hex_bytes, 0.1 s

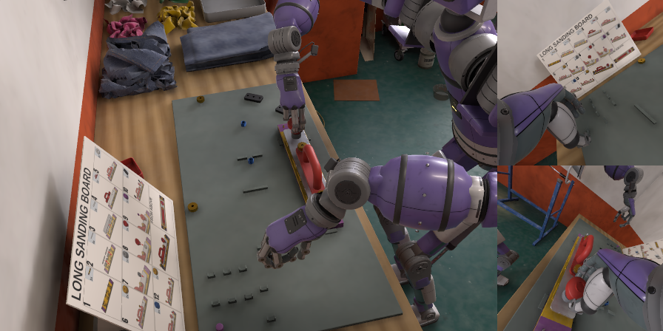R 76 822 1009, 0 100 1, 8 1 -100, 40, tips 15 19 124, 24 73 125, 6 73 125, -10 40 60. L 24 756 520, 0 100 0, 98 0 19, 38, tips 15 -20 124, 24 -73 125, 6 -73 125, -10 -40 66. Base. Camera 915, -5 70 72, 100 7 0

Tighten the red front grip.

8007FD80680B7FD9A9BE48008008008008008008008008008008008008008008008008008009A7800800800800800800800800800800800800800800800
